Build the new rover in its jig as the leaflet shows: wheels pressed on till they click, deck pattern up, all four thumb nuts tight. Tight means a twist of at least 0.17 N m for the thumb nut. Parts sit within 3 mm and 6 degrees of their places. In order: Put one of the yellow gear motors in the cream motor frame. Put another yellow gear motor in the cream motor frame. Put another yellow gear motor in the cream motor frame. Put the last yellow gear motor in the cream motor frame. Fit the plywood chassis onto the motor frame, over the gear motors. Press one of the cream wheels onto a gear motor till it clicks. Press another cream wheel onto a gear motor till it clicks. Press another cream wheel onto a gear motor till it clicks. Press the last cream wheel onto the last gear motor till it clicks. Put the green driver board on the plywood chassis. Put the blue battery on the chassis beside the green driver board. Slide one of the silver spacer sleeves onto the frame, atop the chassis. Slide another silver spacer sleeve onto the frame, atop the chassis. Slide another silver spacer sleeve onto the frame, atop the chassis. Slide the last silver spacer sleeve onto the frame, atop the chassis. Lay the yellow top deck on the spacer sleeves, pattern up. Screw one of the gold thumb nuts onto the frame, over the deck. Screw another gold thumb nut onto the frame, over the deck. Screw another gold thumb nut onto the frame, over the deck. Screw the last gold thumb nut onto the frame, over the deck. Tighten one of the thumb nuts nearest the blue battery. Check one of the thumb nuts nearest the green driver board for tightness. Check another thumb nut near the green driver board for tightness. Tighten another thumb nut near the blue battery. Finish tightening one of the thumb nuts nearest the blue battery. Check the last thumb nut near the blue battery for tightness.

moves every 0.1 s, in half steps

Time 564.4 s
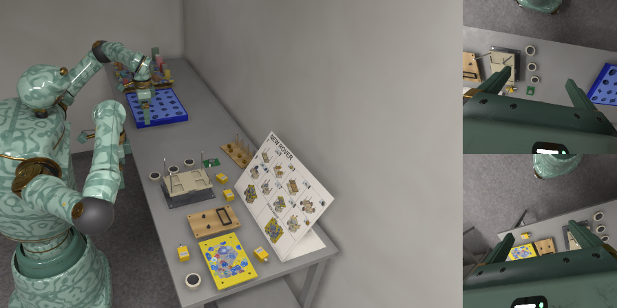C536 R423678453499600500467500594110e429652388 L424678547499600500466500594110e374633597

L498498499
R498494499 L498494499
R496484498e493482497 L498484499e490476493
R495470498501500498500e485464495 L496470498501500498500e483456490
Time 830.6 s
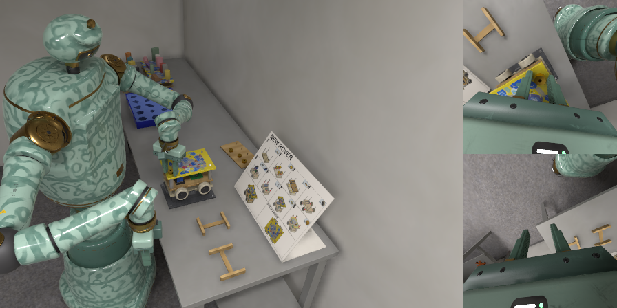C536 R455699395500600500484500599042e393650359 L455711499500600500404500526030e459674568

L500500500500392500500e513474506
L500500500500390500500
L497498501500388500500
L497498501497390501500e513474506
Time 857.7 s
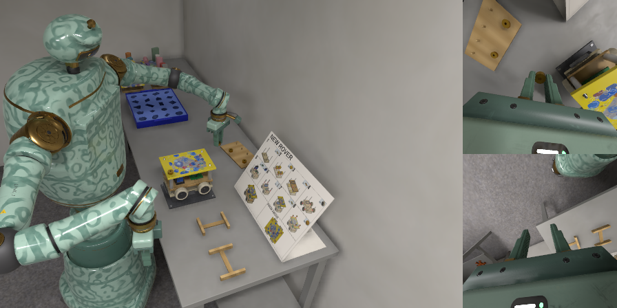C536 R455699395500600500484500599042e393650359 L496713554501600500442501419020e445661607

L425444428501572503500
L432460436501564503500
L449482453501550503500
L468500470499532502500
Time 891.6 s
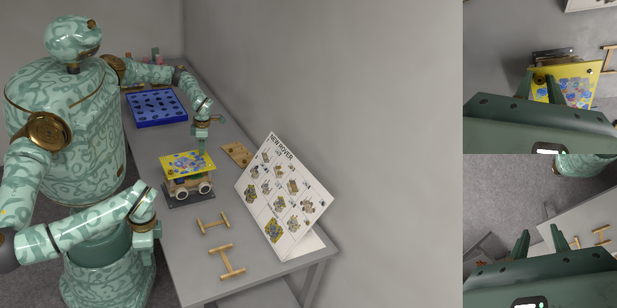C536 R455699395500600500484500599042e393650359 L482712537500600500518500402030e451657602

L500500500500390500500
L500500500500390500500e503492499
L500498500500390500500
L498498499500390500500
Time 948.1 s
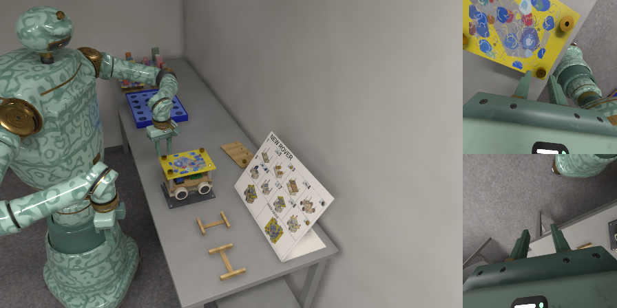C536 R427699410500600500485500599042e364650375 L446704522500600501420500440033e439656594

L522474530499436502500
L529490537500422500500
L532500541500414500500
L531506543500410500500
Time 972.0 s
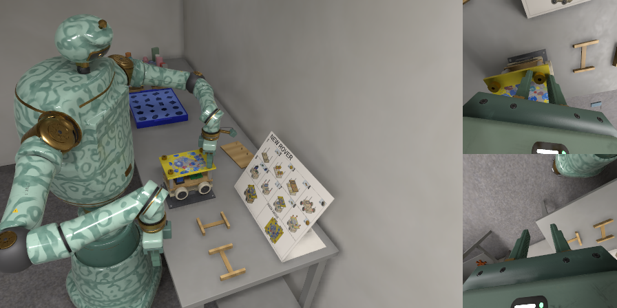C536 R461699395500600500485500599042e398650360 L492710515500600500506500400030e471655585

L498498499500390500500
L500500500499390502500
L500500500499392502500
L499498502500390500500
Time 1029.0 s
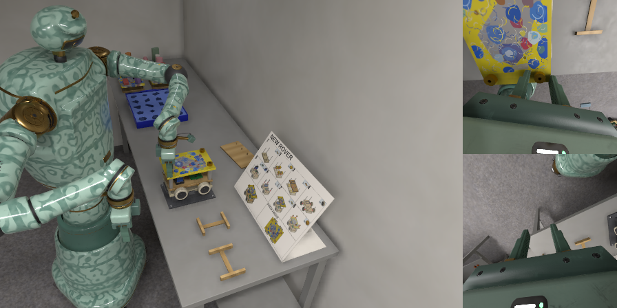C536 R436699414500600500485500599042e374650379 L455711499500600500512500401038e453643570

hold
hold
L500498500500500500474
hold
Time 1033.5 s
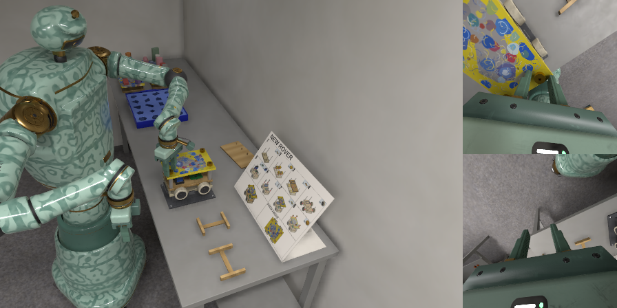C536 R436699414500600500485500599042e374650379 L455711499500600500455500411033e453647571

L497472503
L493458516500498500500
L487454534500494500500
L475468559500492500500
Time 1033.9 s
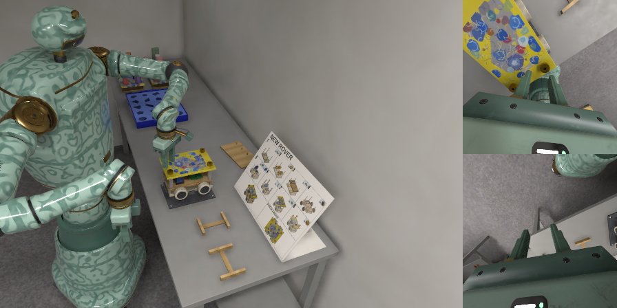C536 R436699414500600500485500599042e374650379 L453702504501600500458500409033e453641575

L466488579500490500500e496490575
L465504581499488502500e491504577
L470510570501490503505
L479510546502494501500
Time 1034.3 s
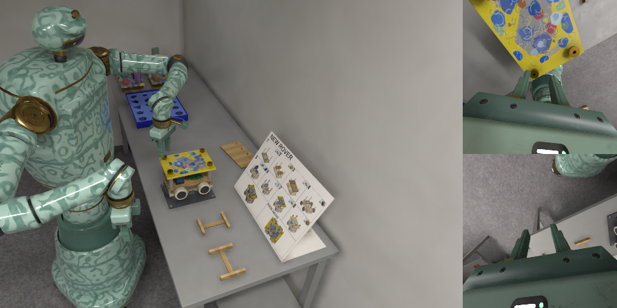C536 R436699414500600500485500599042e374650379 L446703519500600499464500407038e452641590

L489506524502496501500
L496502509
hold
hold
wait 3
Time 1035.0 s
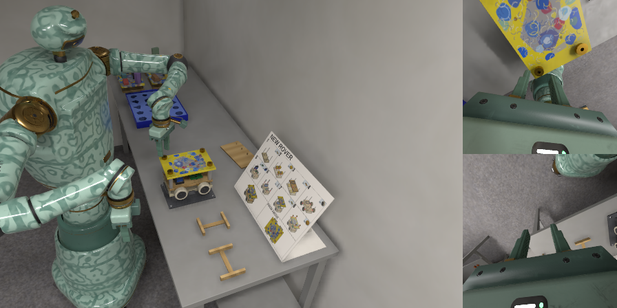C536 R436699414500600500485500599042e374650379 L445703521500600500465500406038e451641593

hold
L499504502
L499508502
L497516501
L497524501
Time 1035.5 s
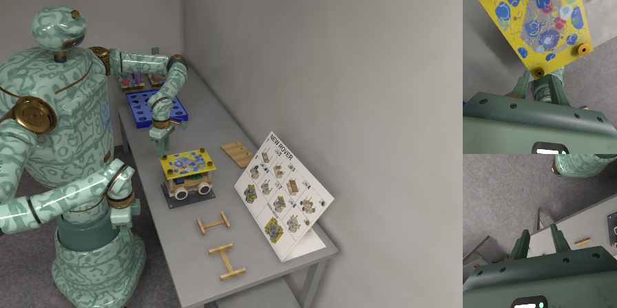C536 R436699414500600500485500599042e374650379 L445705521500600500465500406038e451642593

L497526501
L499524502
L499520502
L500512500
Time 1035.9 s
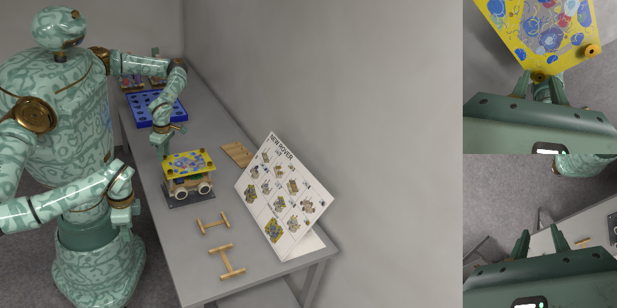C536 R436699414500600500485500599042e374650379 L445710521500600500465500406038e451646593

L498504499
hold
hold
hold
L500500500500500500474
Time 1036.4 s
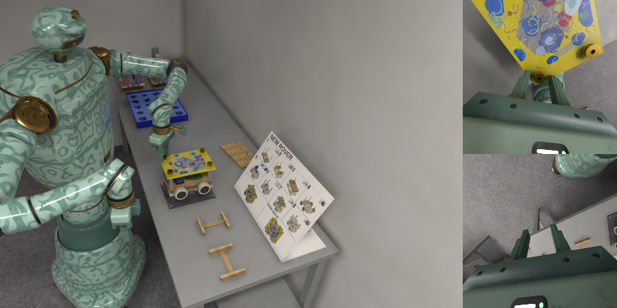C536 R436699414500600500485500599042e374650379 L445711521500600500465500406038e451646593

hold
hold
hold
L499500502500508500500
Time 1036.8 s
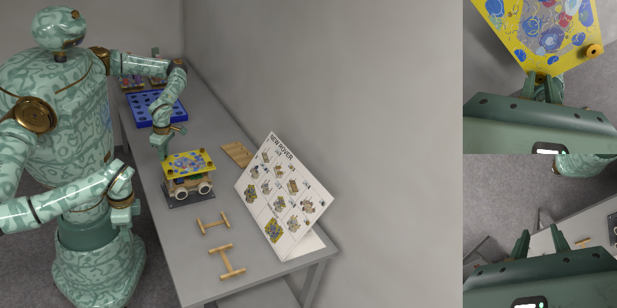C536 R436699414500600500485500599042e374650379 L445711521500600500465500406020e451646593

L499500502500524500500
L499500502500526500490
L500500500500516500500
hold
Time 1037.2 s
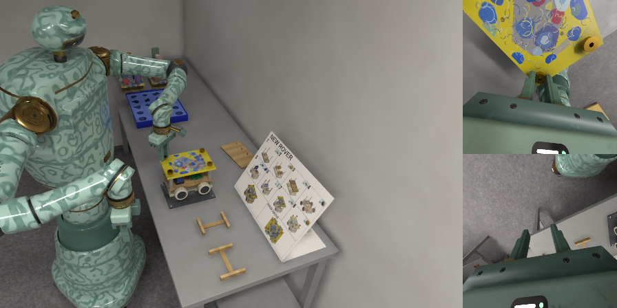C536 R436699414500600500485500599042e374650379 L445711521500600500453500412019e450647593

hold
hold
hold
L498500499498518499500
L498500499498534499500
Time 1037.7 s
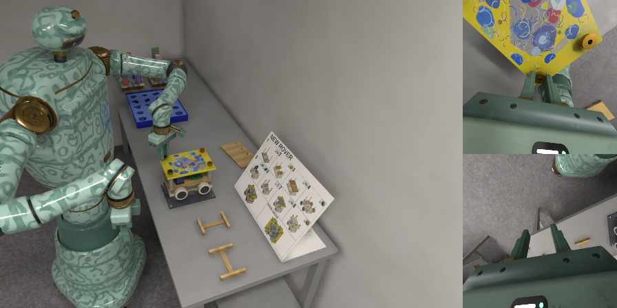C536 R436699414500600500485500599042e374650379 L445711521500600500449500414019e450648593

L498500499500542500500
L498500499500540500500
L498500499500526500500
hold
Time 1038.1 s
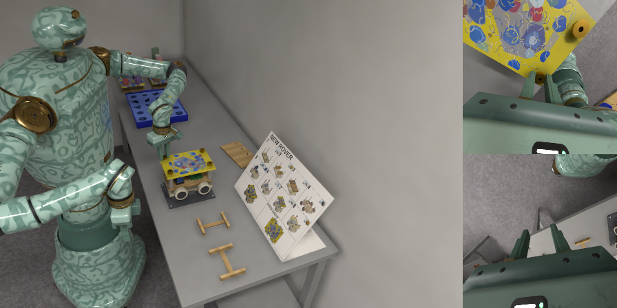C536 R436699414500600500485500599042e374650379 L445711522500600500430500429019e450649593

hold
L498500499500494500500
L498500499500486500500
L498500499500486500500
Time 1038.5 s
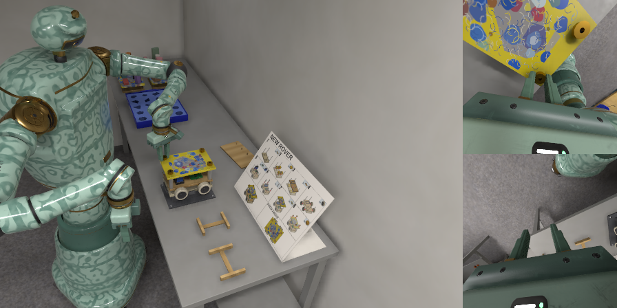C536 R436699414500600500485500599042e374650379 L445711521500600500432500427019e450649593

hold
hold
L499500502500510500500
L499500502500520500500
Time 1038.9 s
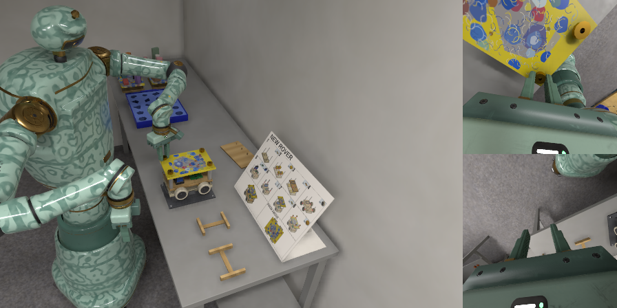C536 R436699414500600500485500599042e374650379 L445711521500600500431500428019e450649593

L500500500500518500500
L500500500500510500500
hold
hold
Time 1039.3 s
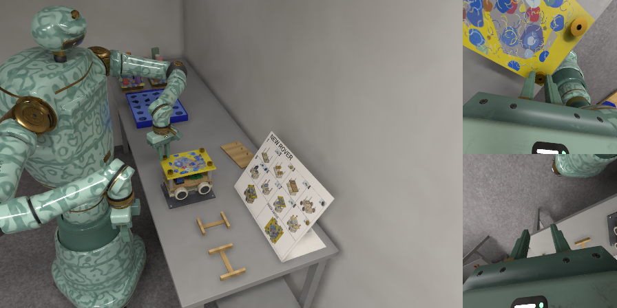C536 R436699414500600500485500599042e374650379 L445711521500600500427500431019e450649593

L498500499500502500514
hold
hold
L500498500
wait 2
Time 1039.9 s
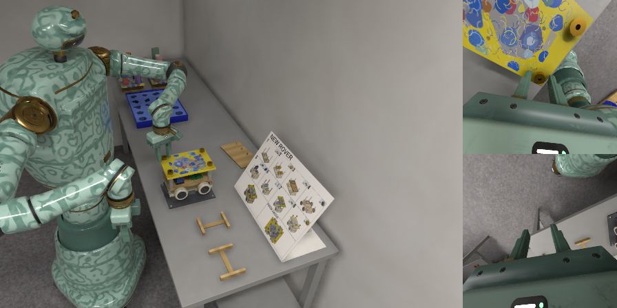C536 R436699414500600500485500599042e374650379 L445711521500600500427500432033e450649593

hold
L499490502
L499478502
L497458501
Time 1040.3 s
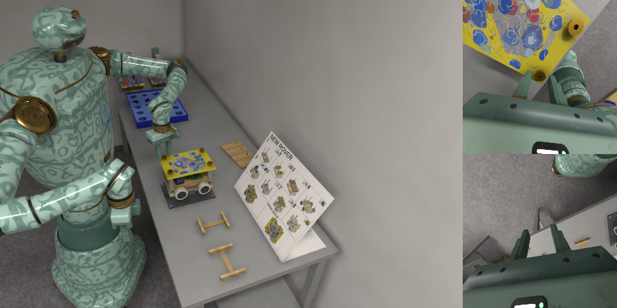C536 R436699414500600500485500599042e374650379 L445708522500600500427500432033e450647593

L498438499
L500418500
L499410502
L499416502
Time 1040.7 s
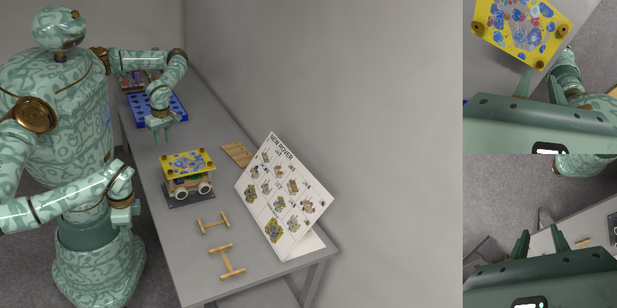C536 R436699414500600500485500599042e374650379 L445691521500600500427500432033e451635594

L498430499500500500540
L498450499500500500540
L500468500500500500540
L500486500499500502510
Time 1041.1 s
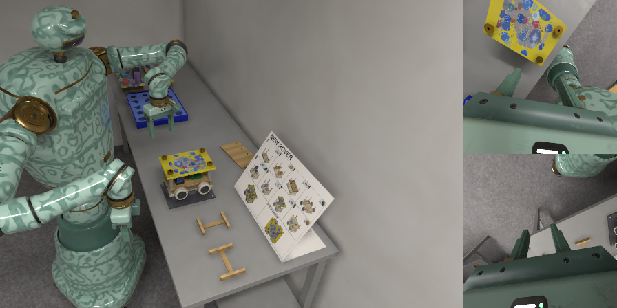C536 R436699414500600500485500599042e374650379 L445681521501600500427500432080e451626594

hold
hold
L499498502
hold
hold
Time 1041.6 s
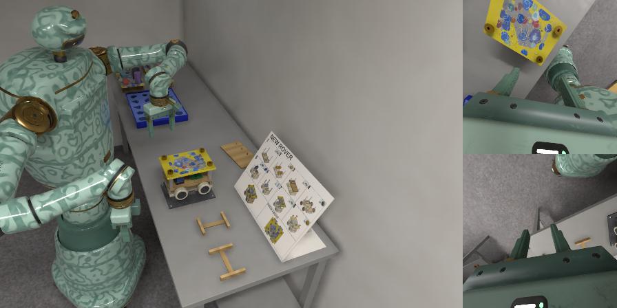C536 R436699414500600500485500599042e374650379 L445681521500600499427499432080e451626594

hold
hold
hold
hold
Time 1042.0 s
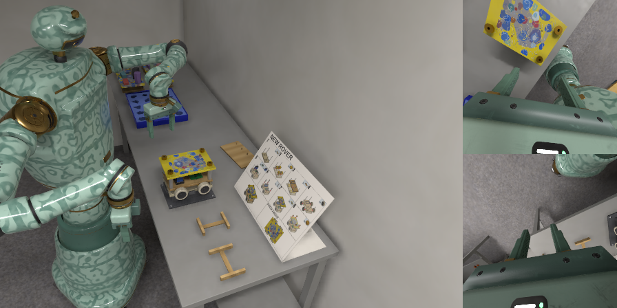C536 R436699414500600500485500599042e374650379 L445681521500600499427499432080e451626594

hold
hold
hold
hold
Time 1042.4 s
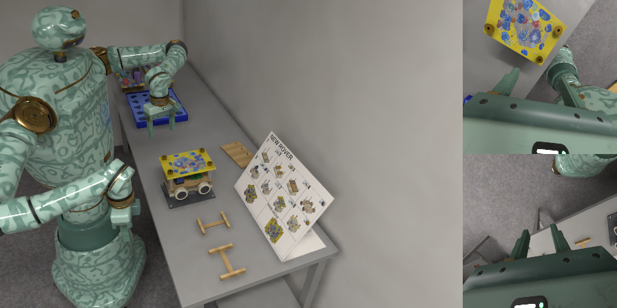C536 R436699414500600500485500599042e374650379 L445681522500600499427499432080e451626594

done
